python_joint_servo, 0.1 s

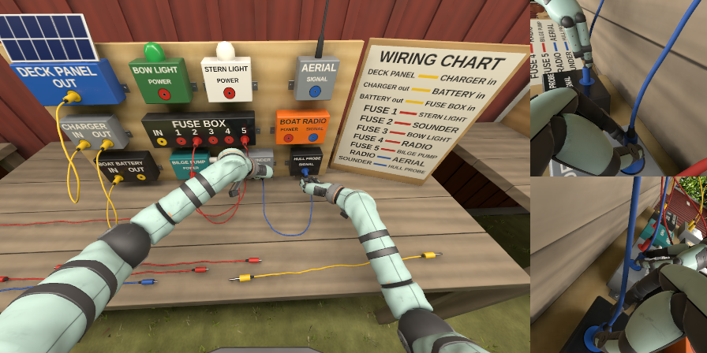R joints 29 17 -4 87 77 -46 -113, 638 -157 76, 96 4 -28, -4 100 1, 11, tips 13 23 105, 13 56 105, 6 37 62. L joints 61 22 -41 73 60 -58 -38, 654 8 82, 67 11 -73, -8 99 8, 0, tips 19 -30 103, 13 -48 105, 5 -38 53. Torso joints 232. Base. Head 0 36. Camera 151 -2 561, 72 0 -70, 0 -100 0
right.servo_j([0.504, 0.294, -0.076, 1.526, 1.347, -0.809, -1.976])
right.gripper.move(0.011)
right.move_thumb(0.013, 0.023, 0.105)
right.move_index(0.013, 0.056, 0.105)
right.move_middle(0.006, 0.037, 0.062)
left.servo_j([1.069, 0.377, -0.724, 1.272, 1.043, -1.006, -0.656])
left.gripper.move(0.000)
left.move_thumb(0.019, -0.030, 0.103)
left.move_index(0.013, -0.048, 0.105)
left.move_middle(0.005, -0.038, 0.053)
torso.move(0.232)
base.move(0.000, 0.000, 0.000)
head.move(-0.002, 0.631)

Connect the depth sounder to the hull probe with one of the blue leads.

right.servo_j([0.509, 0.293, -0.077, 1.516, 1.349, -0.808, -1.980])
right.move_index(0.013, 0.057, 0.105)
right.move_middle(0.005, 0.037, 0.061)
left.servo_j([1.097, 0.368, -0.732, 1.220, 1.052, -1.017, -0.680])
left.move_thumb(0.019, -0.058, 0.089)
left.move_index(0.021, -0.018, 0.088)
left.move_middle(0.005, -0.037, 0.053)
head.move(-0.005, 0.628)
